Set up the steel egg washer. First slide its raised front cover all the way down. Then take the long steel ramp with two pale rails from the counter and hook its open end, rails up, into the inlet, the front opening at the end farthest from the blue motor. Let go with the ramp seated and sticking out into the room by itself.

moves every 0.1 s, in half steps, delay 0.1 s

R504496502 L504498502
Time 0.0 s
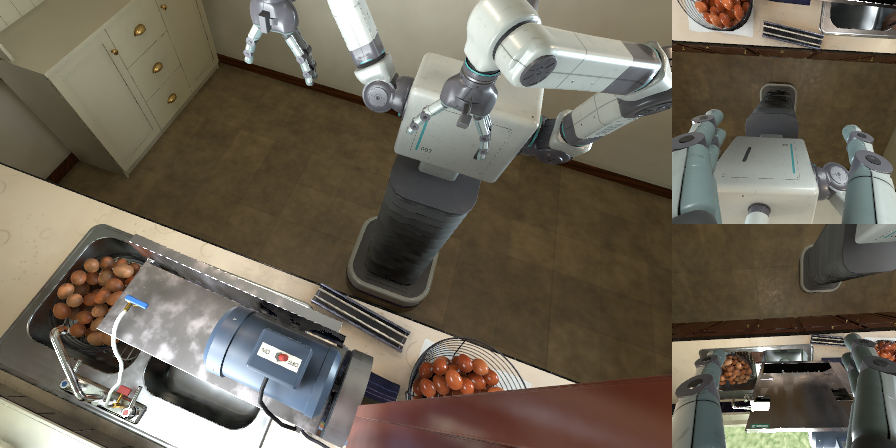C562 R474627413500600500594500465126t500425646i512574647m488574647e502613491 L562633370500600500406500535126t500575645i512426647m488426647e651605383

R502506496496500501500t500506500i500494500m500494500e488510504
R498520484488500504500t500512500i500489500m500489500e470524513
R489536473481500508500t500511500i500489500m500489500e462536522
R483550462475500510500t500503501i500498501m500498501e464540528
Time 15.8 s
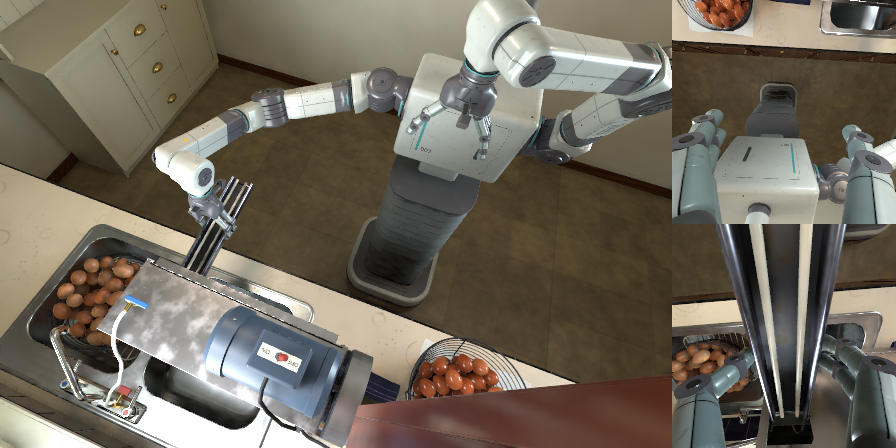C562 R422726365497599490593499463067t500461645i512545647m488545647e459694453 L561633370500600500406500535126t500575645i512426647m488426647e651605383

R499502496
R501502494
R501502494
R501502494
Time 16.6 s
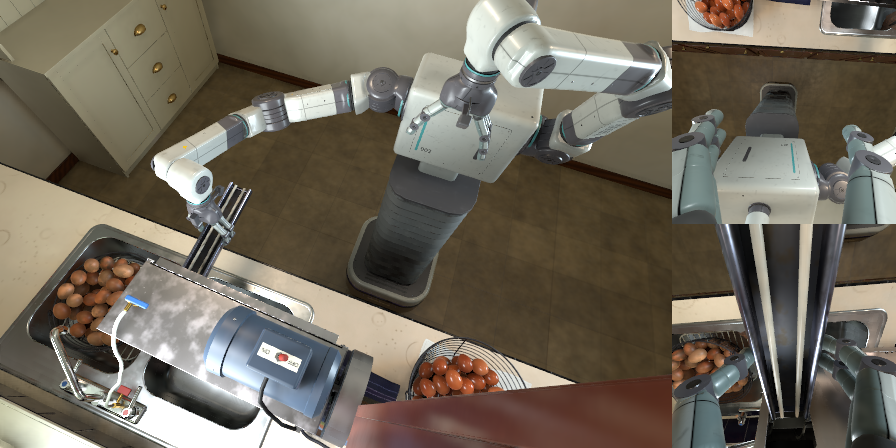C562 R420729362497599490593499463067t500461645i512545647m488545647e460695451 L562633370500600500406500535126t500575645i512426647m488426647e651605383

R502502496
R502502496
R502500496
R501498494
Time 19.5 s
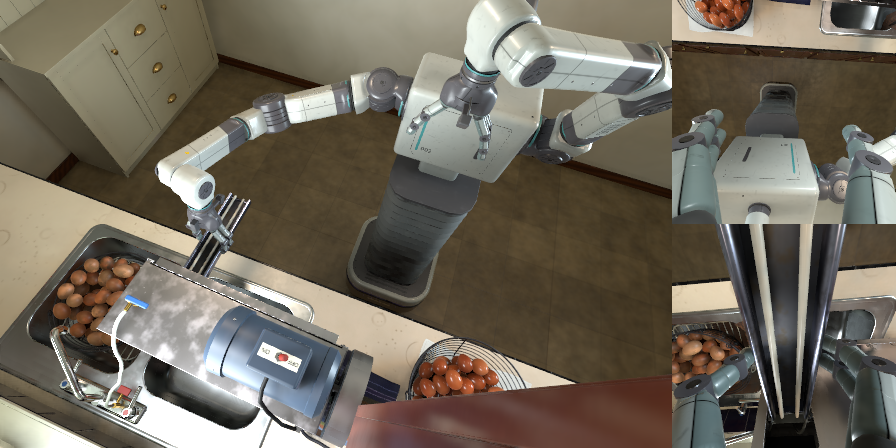C562 R419733357494598483593499462067t500461645i512545646m488545647e460697451 L562633370500600500406500535126t500575645i512426647m488426647e651605383

hold
R504500502497500502500t500521496i500482498m500482498
R504502502494500502500t500504500i500497500m500497500
R502500503494500502500t500499500i500501500m500501500
R504500502494500502500t500499500i500501500m500501500
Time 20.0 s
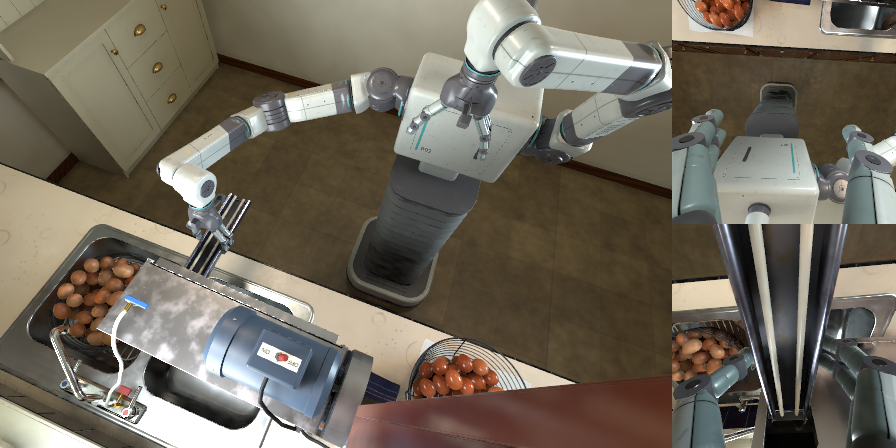C562 R419733358492598480593499462070t500459645i512546646m488546647e460697454 L562633370500600500406500535126t500575645i512426647m488426647e651605383

R504500502492500503500t500499500i500502500m500502500
R502494503492500503500t500499500i500502500m500502500
R502478503494500502500t500490500i500507500m500507500
R505462504494500502500t500484500i500512500m500512500
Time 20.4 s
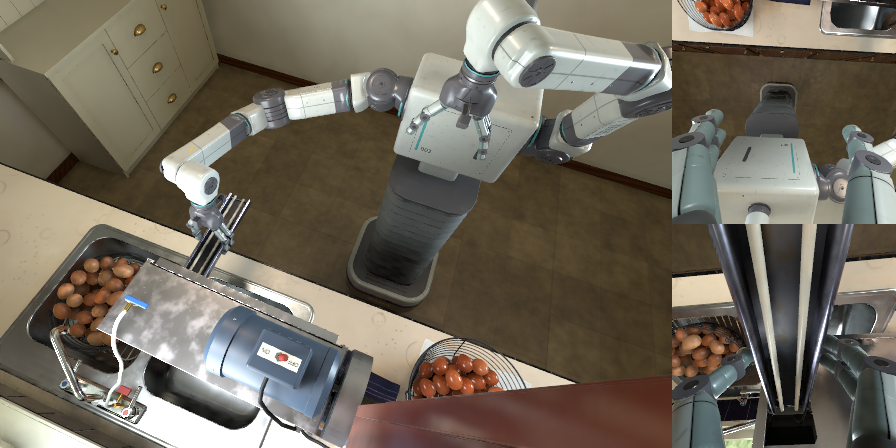C562 R419733358491596475593499462074t500457645i512548646m488548647e460697457 L561633370500600500406500535126t500575645i512426647m488426647e651605383

R507446509492500503500t500482500i500515500m500515500
R509438518491500505500t500489500i500509500m500509500
R513430530489500506500i500502500m500502500
R518428539486500505500
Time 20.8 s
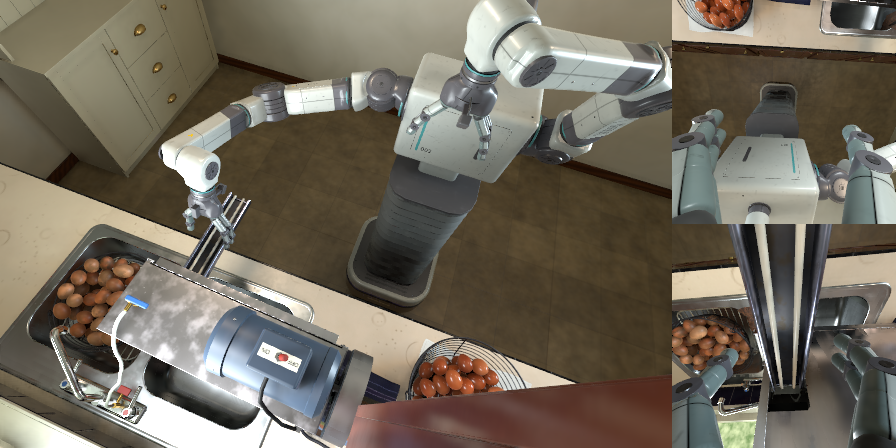C562 R420720361487594469593500462106t500439645i512562647m488562647e459693463 L562633370500600500406500535126t500575645i512426647m488426647e651605383

R519432541486500505500
R518442537490500503500
R515454529492498503500
R509468518494498502500
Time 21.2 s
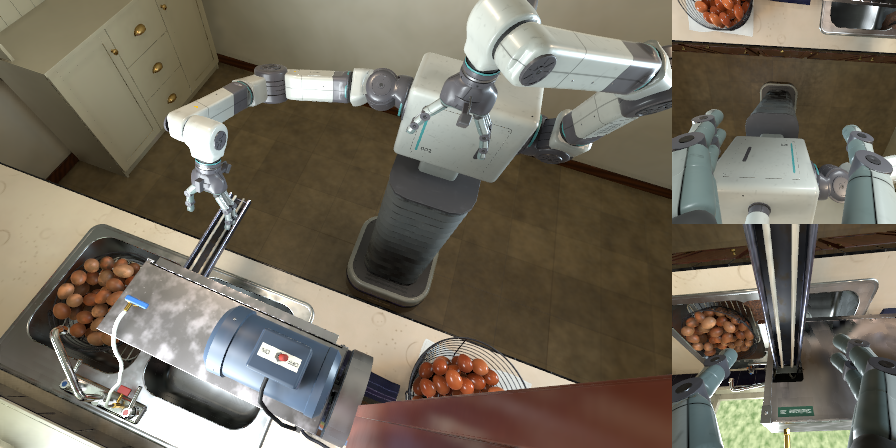C562 R423708368484591461593500462106t500438645i512561647m488561647e459687475 L562633371500600500406500535126t500575645i512426647m488426647e651605383

R507482509
hold
hold
hold
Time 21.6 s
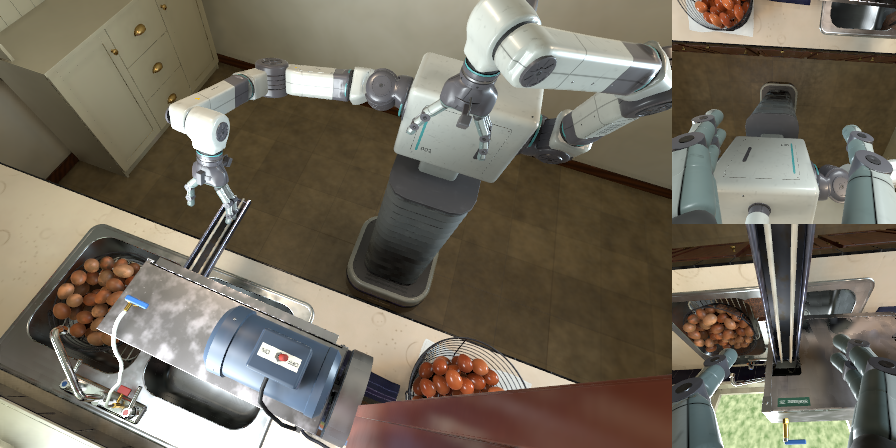C562 R424707369484590460593500463106t500438645i512561647m488561647e459686477 L562633370500600500406500535126t500575645i512426647m488426647e651605382

hold
hold
hold
hold
hold
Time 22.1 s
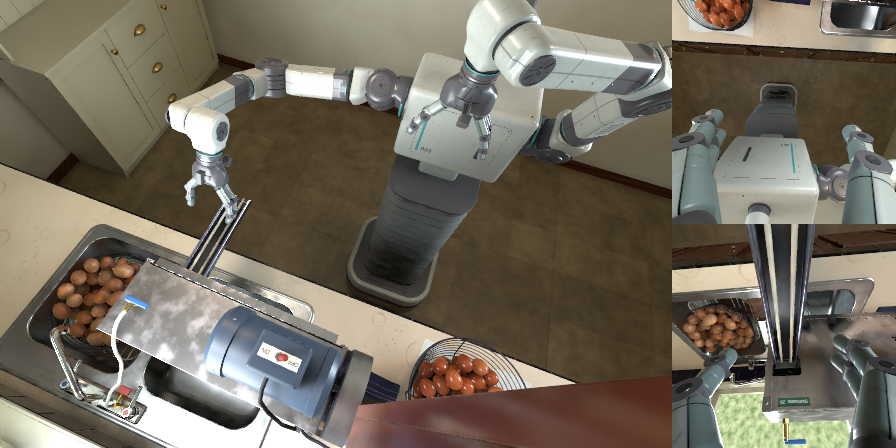C562 R424707369484590460593500463106t500438645i512561647m488561647e459686477 L562633370500600500406500535126t500575645i512426647m488426647e651605382

hold
hold
hold
hold
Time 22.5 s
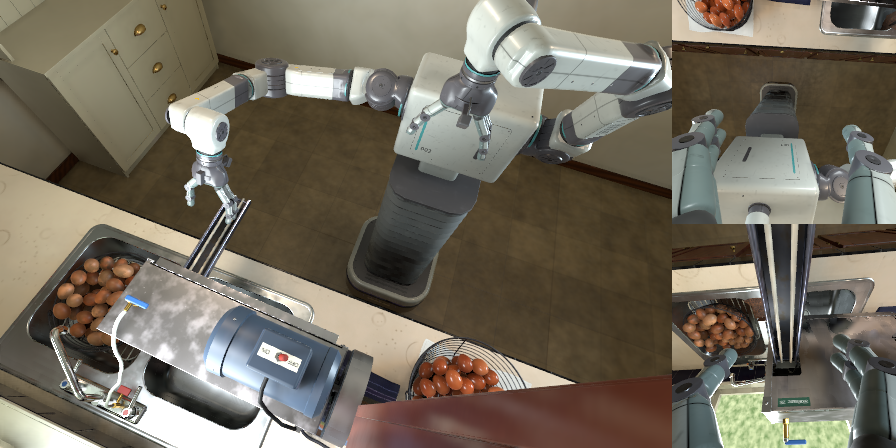C562 R423707369484590460593500463106t500438645i512561647m488561647e459686477 L562633370500600500406500535126t500575645i512426647m488426647e651605382

hold
hold
hold
hold
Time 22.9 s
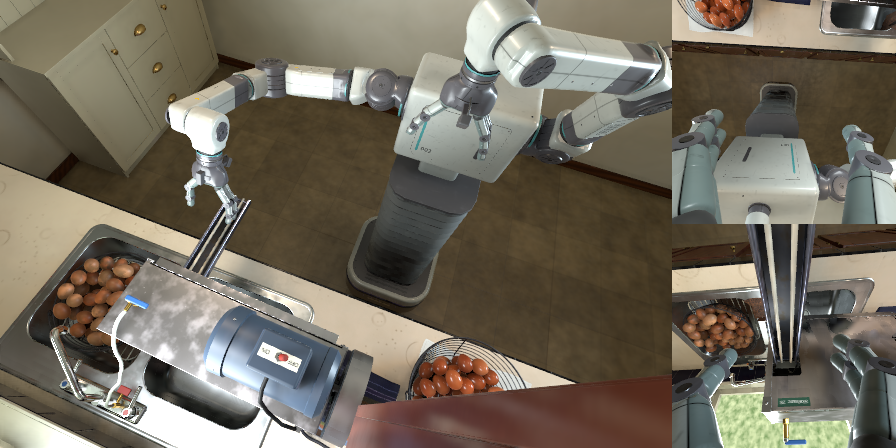C562 R424707369484590460593500463106t500438645i512561647m488561647e459686477 L562633370500600500406500535126t500575645i512426647m488426647e651605382

done
